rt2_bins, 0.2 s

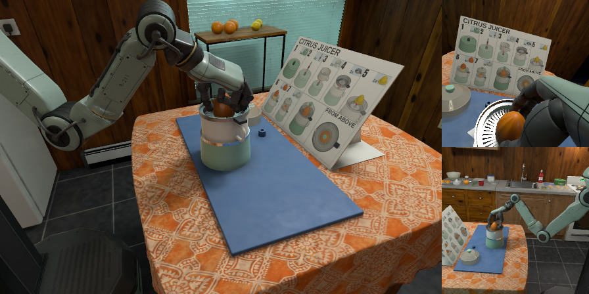R 660 -154 177, 9 33 -94, 97 -26 0, 49, tips 20 21 149, 31 89 150, 8 89 149, -14 51 68. Camera 472 -761 460, 23 81 -54, 95 -30 -4

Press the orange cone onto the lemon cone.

0 128 128 126 128 128 128 181 129 128 127 128 128 128 128 127 128 128 128 128
